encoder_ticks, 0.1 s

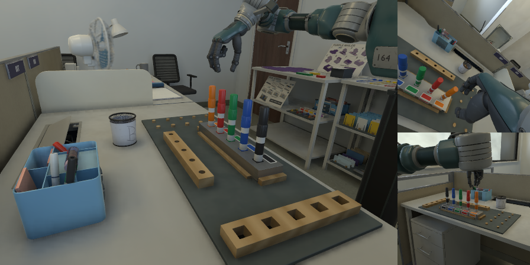R joints 113 82 -104 130 -112 72 -126, 459 -274 228, 1 0 -100, 100 -5 1, 37, tips 15 21 125, 24 73 126, 6 74 126, -10 40 66, -21 39 59. Torso joints 621. Base. Camera 840 394 304, -38 -85 -36, -92 40 3
3339,2986,862,3524,777,2864,613,37,15,21,125,24,73,126,6,74,126,-10,40,66,-21,39,59,621,0,0,2048

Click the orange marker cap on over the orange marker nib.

3356,3041,886,3521,859,2842,456,37,15,21,124,23,73,126,7,72,125,-10,40,65,-21,39,59,621,0,0,2048
